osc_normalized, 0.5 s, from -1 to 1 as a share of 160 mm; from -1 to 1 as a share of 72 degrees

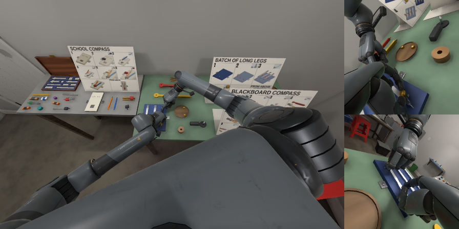R 516 -180 20, -2 15 -99, -12 98 15, 0, tips 35 77 94, 30 110 121, 6 40 65, -13 37 60. L 413 -79 24, 0 1 -100, -58 81 1, 2, tips 16 -32 108, 25 -58 109, 6 -45 64, -14 -43 57. Base. Head -24 61. Camera 109 -26 696, 44 -19 -88, -40 -92 0

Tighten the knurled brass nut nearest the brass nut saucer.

[0.000, 0.000, 0.000, 0.000, 0.000, 0.000, 0.99, 0.000, 0.000, 0.000, 0.000, 0.000, -0.001, 0.000, 0.000, 0.000, 0.000, 0.000, 0.000, 0.003, -0.001, 0.000, 0.000, 0.000, 0.000, 0.91, -0.016, 0.054, 0.014, 0.006, -0.043, 0.020, 0.000, 0.000, 0.000, 0.000, 0.000, 0.000, 0.000, 0.000, 0.000, 0.000, 0.000]
